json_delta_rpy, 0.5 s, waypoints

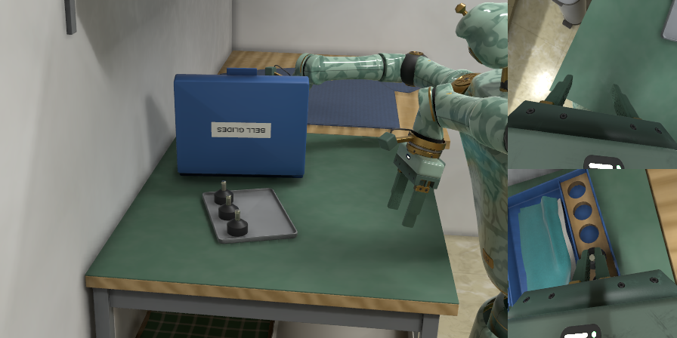R 596 -543 60, 57 -11 -82, -20 -98 0, 10. L 426 170 133, 25 2 -97, 7 -100 0, 70. Base. Camera 853 1473 747, -10 -92 -37, -99 11 2

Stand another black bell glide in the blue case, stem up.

{"right": {"position": {"x": -0.1, "y": 0.3, "z": -7.3}, "rotation": {"roll": 0.1, "pitch": 0.7, "yaw": 0.0}, "grip": 0.25}, "left": {"position": {"x": 0.0, "y": -0.2, "z": 0.1}}, "base": {"forward": 0.1, "left": 0.2, "turn_left": 0.0}}
